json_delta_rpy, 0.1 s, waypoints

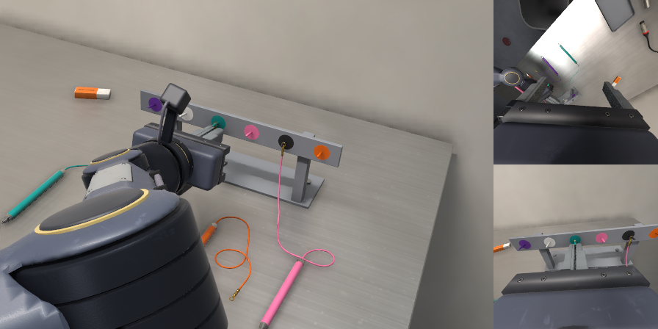R 602 257 87, 69 69 -21, 71 -71 -1, 2. L 380 336 294, 0 0 -100, 0 100 0, 110. Camera 355 -389 501, 36 76 -55, 92 -37 8

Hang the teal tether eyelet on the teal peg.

{"right": {"position": {"x": -0.2, "y": -0.6, "z": 0.0}, "rotation": {"roll": -0.4, "pitch": -0.3, "yaw": 0.0}, "grip": 0.18}, "left": {"position": {"x": -0.2, "y": -0.2, "z": -0.1}, "rotation": {"roll": 0.1, "pitch": -0.1, "yaw": 0.0}}}
